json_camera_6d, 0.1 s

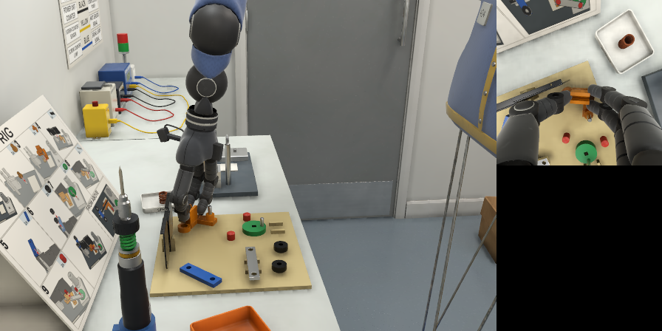R -119 86 1045, -16 91 39, 35 -32 88, 26, tips 0 -24 176, 15 24 178, -15 24 178. Camera 520, -1 -93 -38
{"arm": {"position": [-0.119, 0.086, 1.045], "rotation": [-0.922, -0.281, 0.267, 0.352, -0.319, 0.880], "gripper": 0.026, "thumb": [0.000, -0.024, 0.176], "index": [0.015, 0.024, 0.178], "middle": [-0.015, 0.024, 0.178]}}

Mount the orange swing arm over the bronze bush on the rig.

{"arm": {"position": [-0.119, 0.069, 1.039], "rotation": [-0.922, -0.282, 0.266, 0.352, -0.319, 0.880], "gripper": 0.011, "thumb": [0.000, -0.011, 0.171], "index": [0.015, 0.013, 0.175], "middle": [-0.015, 0.013, 0.175]}}
